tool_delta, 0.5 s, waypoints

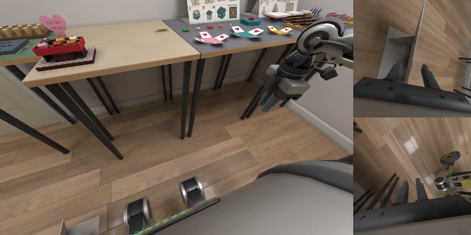R 310 292 301, 0 100 0, 1 0 -100, 20. L -464 729 -213, -28 79 -55, -82 -49 -29, 50. Base. Head -20 50. Camera 1015, 0 77 64, 100 0 0

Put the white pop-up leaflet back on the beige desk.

R500500501 L496500509500500500500 B500500500 E501500
